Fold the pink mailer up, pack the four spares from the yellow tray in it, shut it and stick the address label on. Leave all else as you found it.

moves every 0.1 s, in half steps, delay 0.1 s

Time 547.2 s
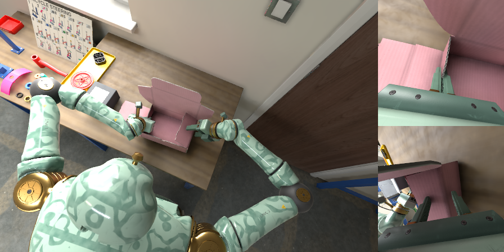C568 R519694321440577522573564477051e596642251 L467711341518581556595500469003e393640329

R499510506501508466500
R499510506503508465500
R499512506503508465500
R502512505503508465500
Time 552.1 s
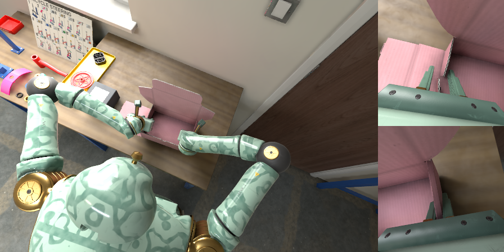C568 R523712322515588546595500469008e572624277 L466707339517584551595499470035e392638329

L465426476469504503490
L445454500465506492500
L428478522465506481492
L417492534463506475500
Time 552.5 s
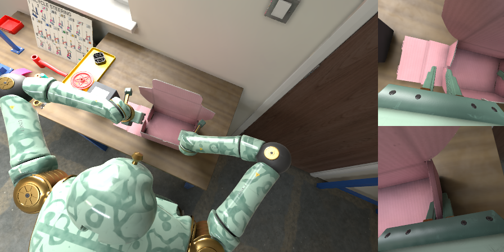C568 R523712322515588546595500469008e572624277 L457694336520593530594490468017e379629323

L415494538464508473492
L415496538463508472500
L415498538464508473492
L415498538464510473500
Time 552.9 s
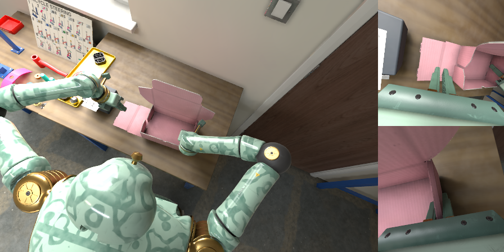C568 R523712322514588546595500469008e572624276 L438693344540591503588462470000e355639309

L422496534467510477500
L452498521479506484500
hold
L501500498
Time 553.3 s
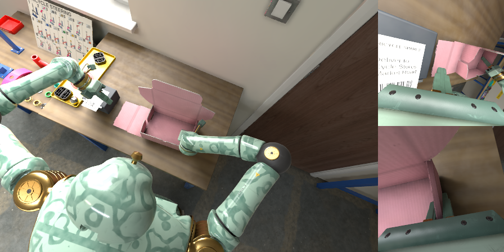C568 R523712322514588546595500470008e572624276 L424693350553583484579444474000e350643304

hold
hold
hold
L502500501
L502502501499500502500
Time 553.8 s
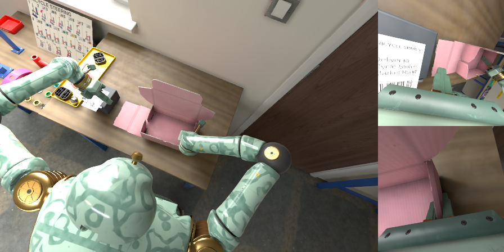C568 R523712322514588546595500470008e572624276 L425692350553583484579445474000e350643304

hold
hold
hold
R505504503508500507500
R505506503510500515500
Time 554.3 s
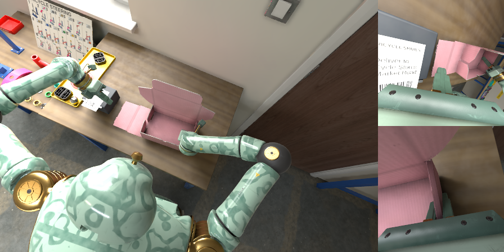C568 R523712322514588546595500470008e572624276 L425693350552584483580445474000e350643304

R505504503513500518500
R505504503513500518500 L503502499
R504504502513500518500 L515512497499500497500
R504506502512500520500 L529522493498502495500
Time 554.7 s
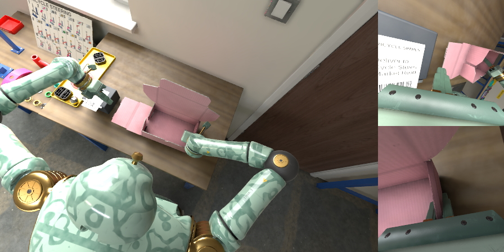C568 R524712322503587549594514469008e580628271 L425693350552584483580445474000e350643304

R504506502512500520500 L533522493498502495500
R505506503513500518500 L533516491e509498509
R504504502510500510500 L529510489
R503504504506500501500 L529510489
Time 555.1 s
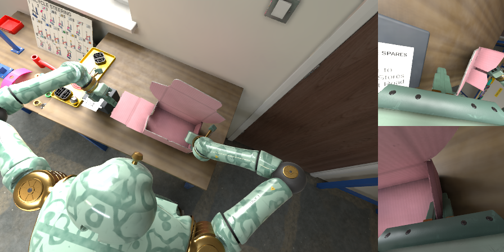C568 R524712322489584554591531471008e588633263 L431697349555582482578442474000e352644307

R501506503501500489500 L528512490
R501506503500500479500 L528510490
R501504503499500477500 L520504493
R501506503499500477500 L511498497499500497500
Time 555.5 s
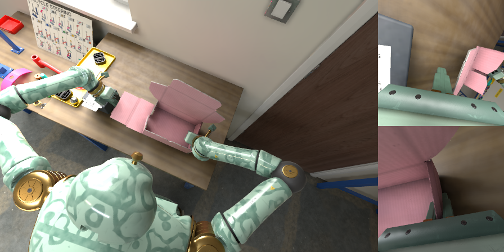C568 R524712322493585552592526470008e585631265 L437699347555582482578443474000e355644309

R501506503499500477500 L508494498
R503506504499500477500 L506494497
R503506504498500474500 L506494497
R503506504498500474500 L511492497499500497530
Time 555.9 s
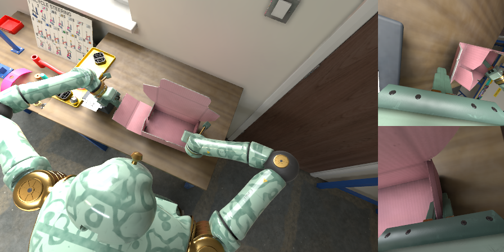C568 R523712322505587549595511470008e578627272 L439699346556581482577442474000e355644309

R503506504501500482500 L528486490498500492500
L548482483497500489531
L560486478496500486500
L563492478494500485500
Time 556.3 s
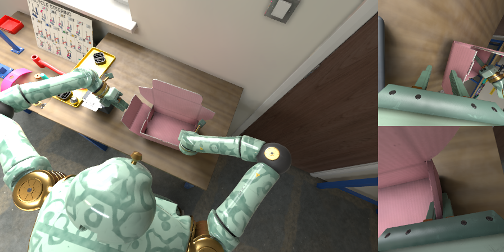C568 R523712322514588545595500470008e572624276 L445696344560578481574438475050e356644311

L563496478495500488500
L563498478496500491500e527500522
L559496480497500494500e529496523
L555494483499500497503e530494521
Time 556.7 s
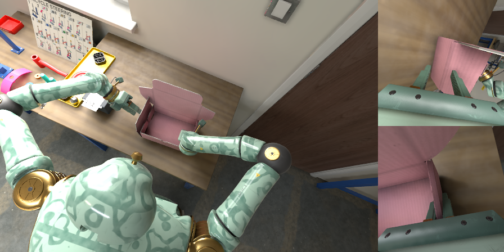C568 R523712322514588545595500469008e572624276 L458695339566572478568430478050e361646315

L547494485504500502500
L539494487507498508500
L526502494512496516500
L514508499517494523500
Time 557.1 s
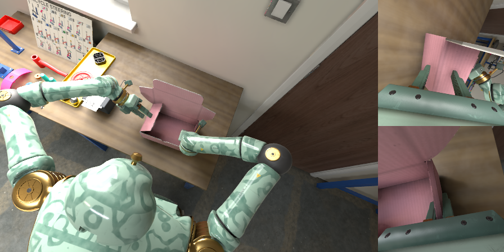C568 R523712322514588546595501469008e573624276 L468694336565573480569432477053e368643319

L506508501520492525500
L504508502520494525500
L503510504520494525500
L503510504522492526500
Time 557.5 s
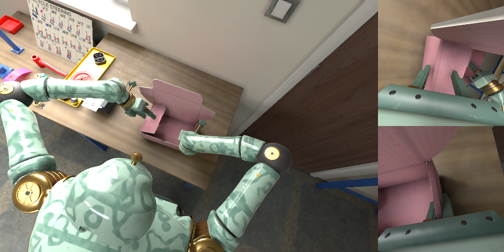C568 R523712322514588545595500469008e572624276 L471695336553585493581448472053e374636322

L503510504523492524500
L503510504524494522500e550456509
L503514504525494521500e548462508
L502518505527494517500
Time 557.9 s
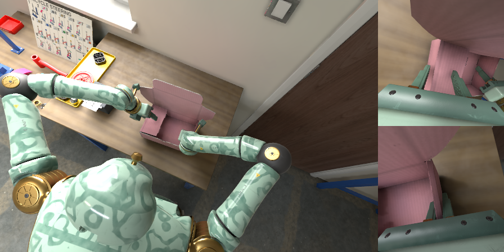C568 R523712322514588545595500469008e572624276 L471697337537592510590467470053e382627324

L502522505529494514500
L503526504530496512500
L503528504531496510500
L501530503529496509497
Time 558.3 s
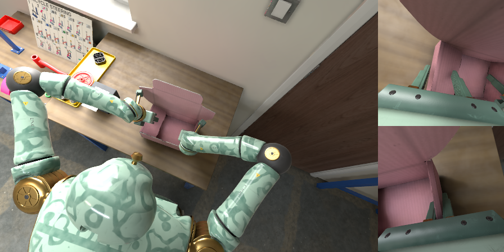C568 R523712322514588545595500469008e572624276 L472702338526591532594484469053e392623326

L498528504521498512500
L495522502514500512492
L492520502506500510500
L490518501502500508492
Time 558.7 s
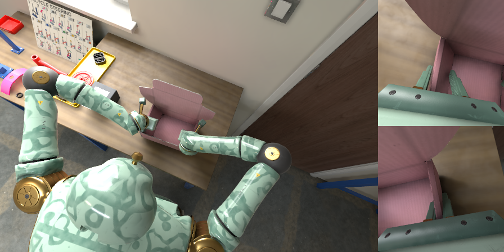C568 R523712322514588545595500469008e572624276 L472707338519586547595496469042e401624327

L489516503502500508500
L491514504503500506488
L489510503499500502500
L483510506497500496490
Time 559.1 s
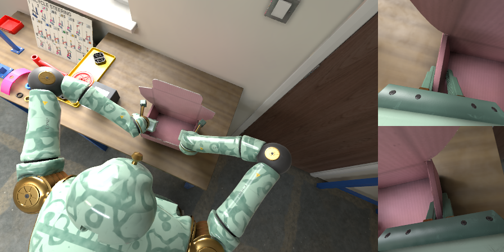C568 R523712322514588545595500469008e572624276 L470709339515586549595501468027e403625328

L483510506497498494490
L483510506496498495490
L485510506498500499491
L490510506500500504493
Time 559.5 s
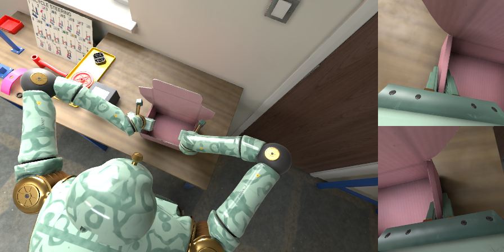C568 R523712322514588545595500469008e572624276 L469709339521586547595494468014e396627328

L490512506502500513494
L490512506505500516494
L493512505504502514495
L494512503502502505495
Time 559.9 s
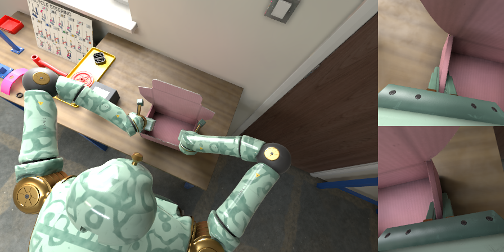C568 R523712322514588545595500469008e572624276 L468710339515586548595500469009e400625328

hold
hold
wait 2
L494516503501502507509
L494520503502500508500
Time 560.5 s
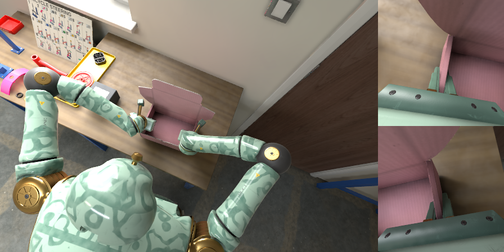C568 R523712322514588545595501469008e572625276 L468710339515586549595501469009e400625328

L494528503
L494528503499500506509
L494530503499500506500
L495530504
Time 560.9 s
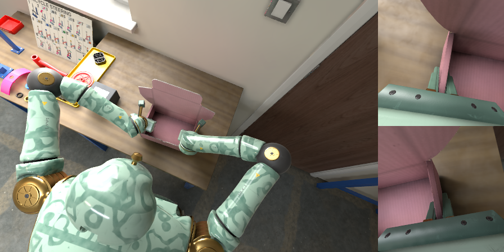C568 R523712322514588545595500469008e572624276 L468712339514586549595503468011e401626328

hold
hold
hold
hold
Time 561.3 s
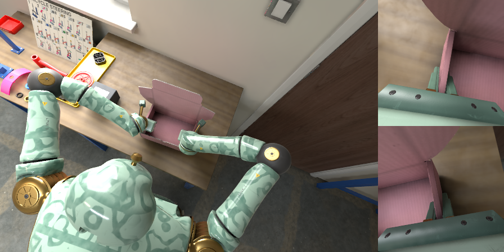C568 R523712322514588545595500469008e572625276 L468713339513588546595503468011e401627328

R505502503 L495510509506498497490
R505500503 L495498509505498491500e485504498
L495496509505498491500e483500498
R505498503 L496496507
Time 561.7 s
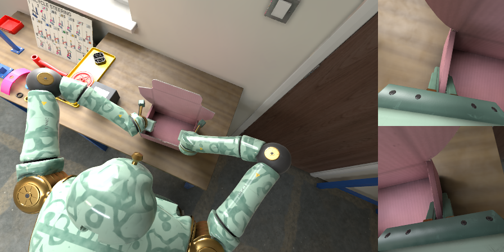C568 R523712322515588546595500469008e572624276 L468712339515588546595500469010e400627328

R506486501 L497482505
R507472499 L496470503
R506476497 L495474502
L495488502
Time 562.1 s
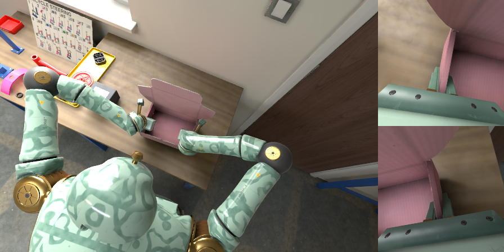C568 R523709323515587548595501469008e572622276 L468709340516586548595500469009e399624327

hold
hold
B500501499
B503506492
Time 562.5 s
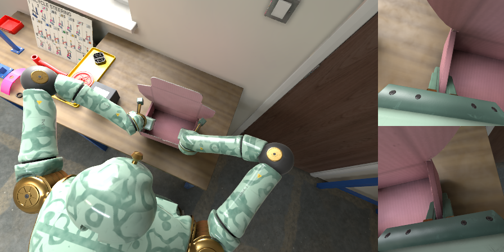C568 R523707323515587548595501469008e572621275 L468708340516586548595500469009e399623327

B507515479
B513524465
B517531454
B519536448
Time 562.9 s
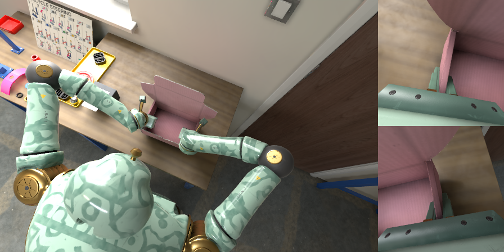C568 R525707323518586547593501464008e571621273 L471708343518586547593500464009e401623335

B519537447
B518533452
B514526461
B509517474
